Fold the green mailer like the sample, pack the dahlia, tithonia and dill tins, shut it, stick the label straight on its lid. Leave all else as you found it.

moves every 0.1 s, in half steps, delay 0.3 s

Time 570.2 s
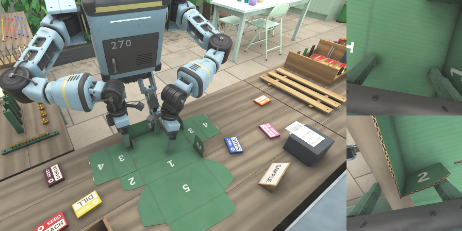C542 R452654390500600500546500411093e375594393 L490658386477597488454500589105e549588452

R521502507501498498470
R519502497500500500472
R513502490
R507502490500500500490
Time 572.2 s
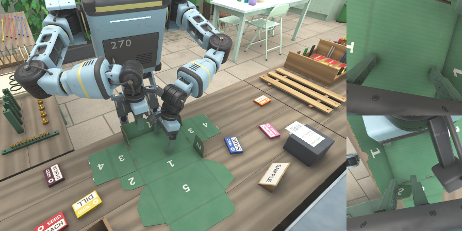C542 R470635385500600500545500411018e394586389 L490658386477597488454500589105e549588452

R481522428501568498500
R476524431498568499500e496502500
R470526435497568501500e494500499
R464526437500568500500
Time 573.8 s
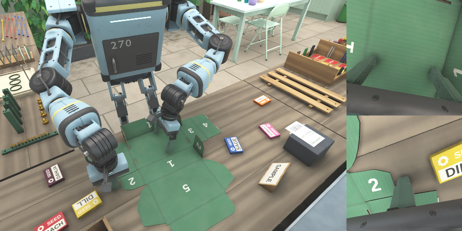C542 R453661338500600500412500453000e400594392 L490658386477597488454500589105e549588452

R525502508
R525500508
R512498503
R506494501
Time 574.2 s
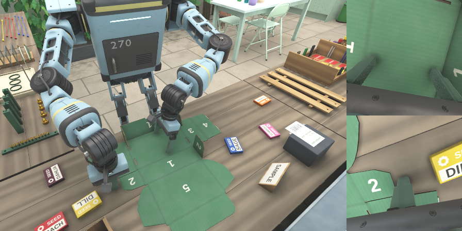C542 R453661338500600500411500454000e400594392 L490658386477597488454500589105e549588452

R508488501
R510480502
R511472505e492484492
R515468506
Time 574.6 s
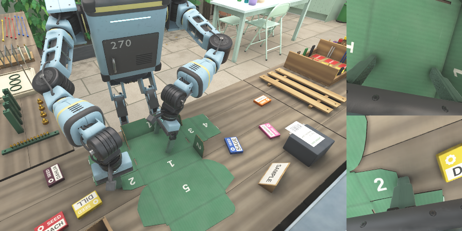C542 R455660339499600500411499454000e402594392 L490658386477597488454500589105e549588452

R517472507
R506498501
R493526495
R492540494
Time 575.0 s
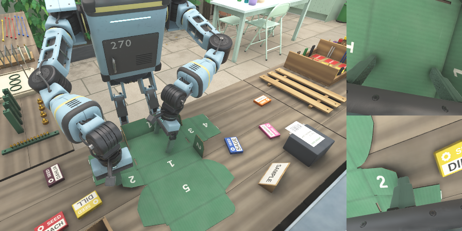C542 R456655339499600500411499454000e400591391 L490658386477597488454500589105e549588451

R497534497
R503514499
R508492501
R513474506
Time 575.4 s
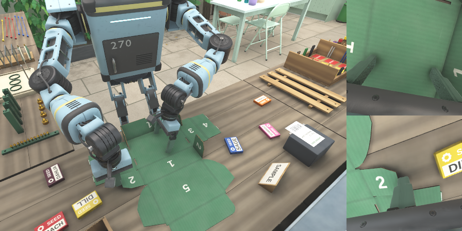C542 R455658339500600500411500454000e400593391 L490658386477597488454500589105e549588452

R522462510
R534456517
R551456524
R570468535
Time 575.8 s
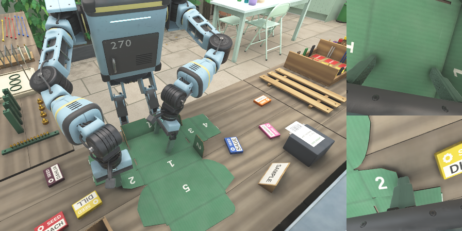C542 R456657339499600500411499454000e401592391 L490658386477597488454500589105e549588451

R582484542
R575504539e546498509
R560508528e542496509
R552524525e543506516
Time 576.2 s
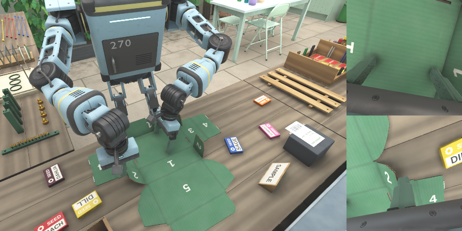C542 R464646343499600499411499454000e404589391 L490658386477597488453500588105e549588451

R549538523e542512518
R536548518e535516520
R524550510
R512532503
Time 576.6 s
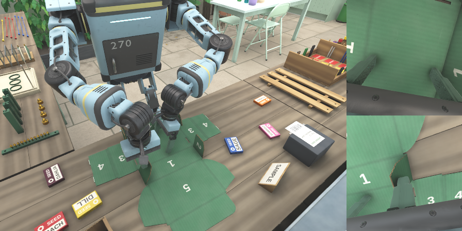C542 R478649351500600500411500453000e415589393 L490658386477597488453500588105e549588452

hold
R499488497
R497470497500496500500
R497462497500472500500
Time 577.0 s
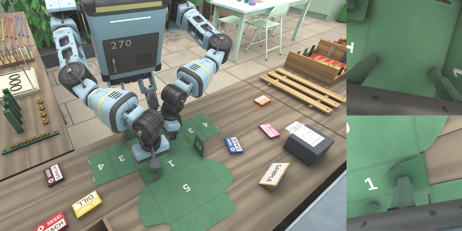C542 R484657354500600500411500454000e421592397 L490658386477597488453500588105e549588452

R499464497503444499500
R500464496504432500500
R499464497504432500526
R497464497503432499500
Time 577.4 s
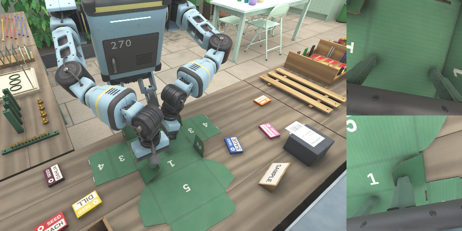C542 R484652354500600500416500446000e419590396 L490658386477597488453500588105e549588452

R493464495503432499540
R488468493504432502536e491474492
R481472489504432502540e485474489
R475480487503432499534
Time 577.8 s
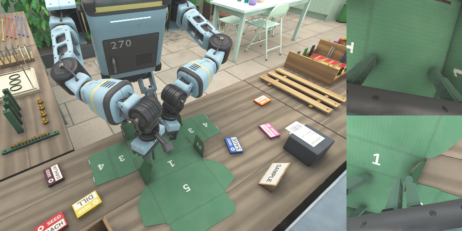C542 R483643354500600502454502411016e418586394 L490658386477597488453500588105e549588452

R470488485503432499540
R465502485504430500531
R469514486504436500522
R479528489502460501500
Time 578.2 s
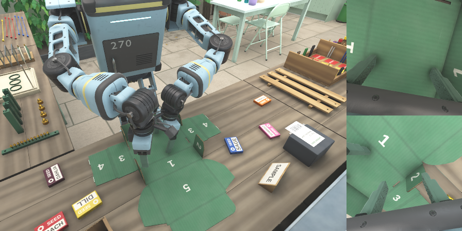C542 R479637352499600503504503400073e415581391 L490658386477597488453500588105e549588451

R489536491500486500500
R493542495
R497540497
R501542498
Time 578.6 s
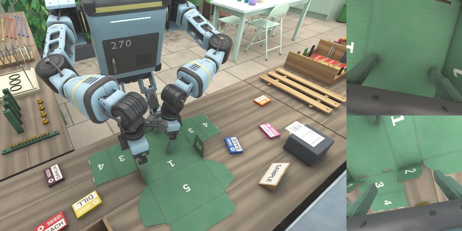C542 R473639350498600504546505411110e410582390 L490658386477597488453500588105e549588451

R501538498
R502524496
hold
R501502498
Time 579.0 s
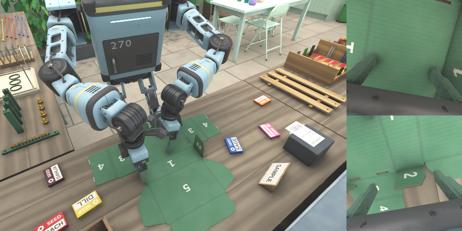C542 R472648349498600504547505412110e411586391 L490658386477597488453500588105e549588451

hold
R500502500
R494494513502500501500
R487484525506500502500
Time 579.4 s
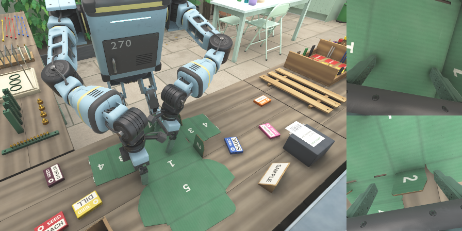C542 R472650349498600504547505412110e411588392 L490658386477597488453500588105e549588451

R483474530509500504500e474488491
R482466531510500507500
R480470537514500508500
R478474541515498506500
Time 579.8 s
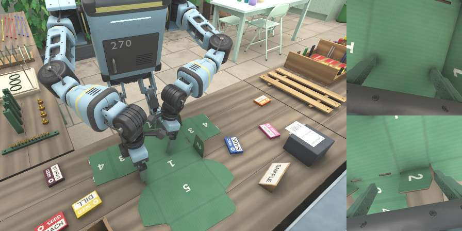C542 R471648353497600506547506412110e408588391 L490658386477597488453500588105e549588451

R476484544515500506500
R476492544512500507500
R475502543512500507500
R475510544
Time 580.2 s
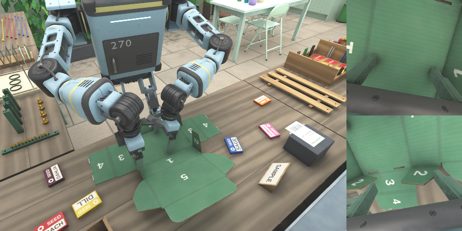C542 R467640359494599512547514413110e403585390 L490658386477597488454500589105e549588451

R476518540509500504500
R479524534506500502500
R485532524494500498500
R493536512485500494500
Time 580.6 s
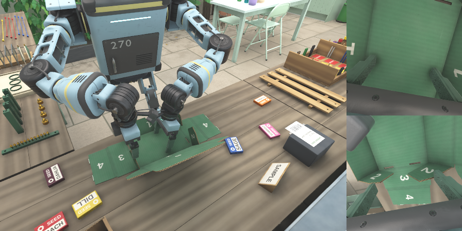C542 R462638369491598516546519413110e395587389 L490658386477596488454500589105e549588451

R498532504492500494500e480508502
R502528494500500500486
R506526492502498501500
R508526492498498499481
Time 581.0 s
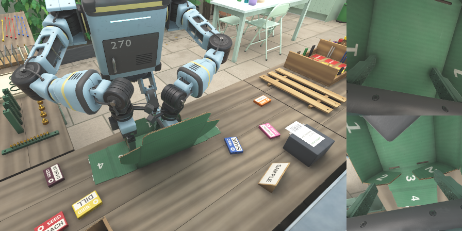C542 R460640373496600506547507412109e387588390 L490658386477596488454500589105e549588451

R508530492492500494500
R508530492486500492483 L499520502500498500496
R503532497492500494500 L503498503
R500528500 L504470506501498498482
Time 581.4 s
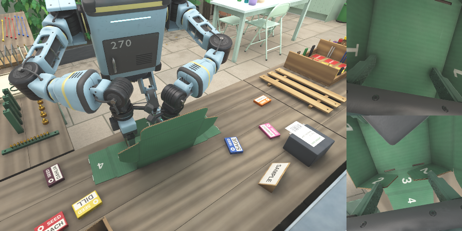C542 R462641372499600501547501412080e387589390 L490658386477596488454500589105e549588451

R497528501 L507442505
R497528501 L507434505498500499486
L508436506
L509438508502500501486e519462506
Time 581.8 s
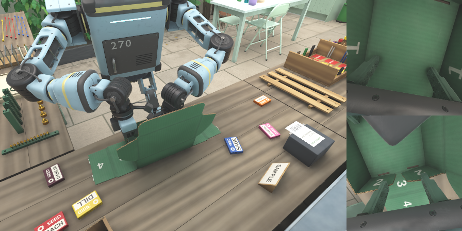C542 R463642371504600493547492412063e385590390 L490653387477597488453500589087e552585452

L522448514e527464514
L534458521502500501486
L546476529
L554490532500500500487
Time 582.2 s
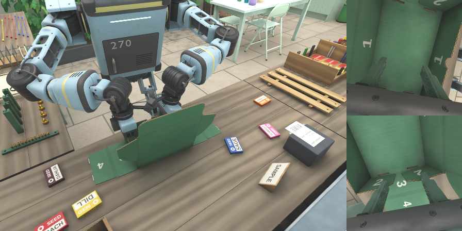C542 R463642371504600493547492412063e385590390 L492640389477597488453500588060e555579453

L557500534
L556502533502496501486
L555500535504480500500
L556500533507464499488e535488541
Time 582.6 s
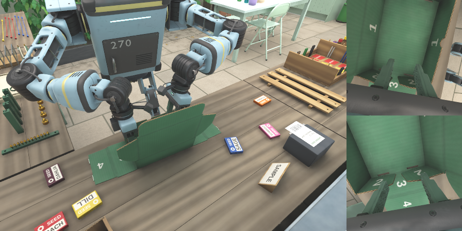C542 R463642371504600493547492412063e385589390 L502634396477597487453501588033e564575460

L556502531510448498500e531486540
L556504531512438497495e527490538
L557510529514436497500
L559516525512436497500
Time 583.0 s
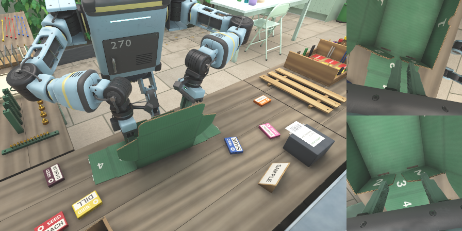C542 R463642371504600493547492412063e385590390 L514634403480597486441499581005e573574470

L558524521512436497500
L557528518512436497500
L560530517512434497500
L559528515512434497500e509502519
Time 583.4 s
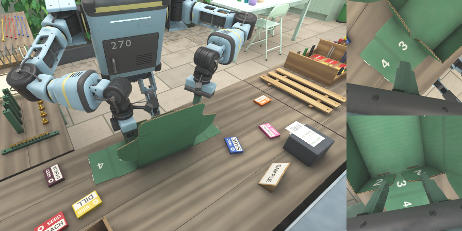C542 R463642371504600493547492412063e385590390 L527635410488599487410495544000e578573478

L558530516512436497500e506500516
L556532516512438497500
L548540514510446498500
L541550511508458497500
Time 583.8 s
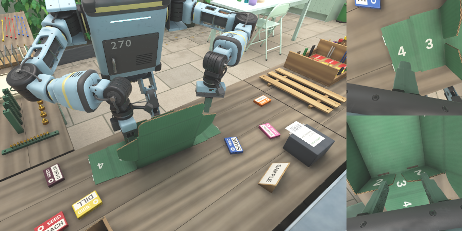C542 R463642371504600493547492412063e385590390 L539641415496600492400495495000e581575484

L528558506505478498500
L513562501
L503552499500500500500
L499538497
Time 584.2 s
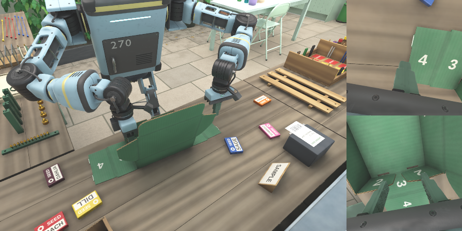C542 R463642371504600493547492412063e385589390 L550649418500600499410500456000e582578487

L499520497
L501516498
hold
hold
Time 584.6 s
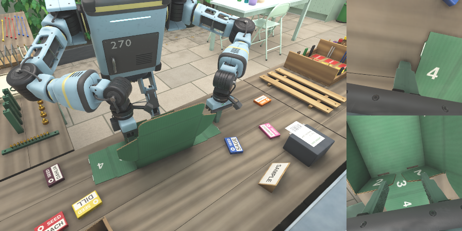C542 R463642371504600493547492412063e385589390 L552659419500600500412500453000e581582486

R497530503505502504487 L488510488500502500500e496498485
R497534503 L476504479500504500500
R497530503504502502500 L475500478
L486498487
R496526498 L498494495
